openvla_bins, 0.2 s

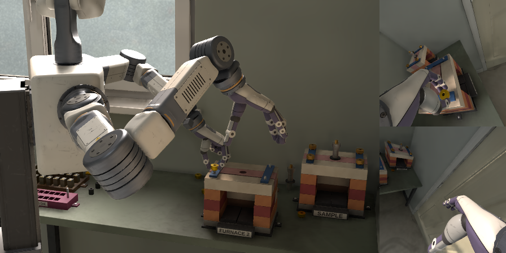R 141 27 1270, -1 95 30, 96 -7 26, 96, tips 15 -12 123, 21 106 124, 4 106 125, -13 107 122, -28 104 102. L 81 127 1864, 0 95 30, -100 0 0, 20, tips 16 -29 124, 24 -64 125, 6 -65 125, -10 -43 55, -22 -42 51. Base. Camera 896, 0 -95 -30

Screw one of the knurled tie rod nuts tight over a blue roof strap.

128 128 128 128 128 128 255 128 128 128 128 128 128 128 128 128 128 128 128 128 128 128 128 130 129 128 128 128 13 128 128 128 128 128 128 128 128 128 128 128 128 128 128 128 128 128 128
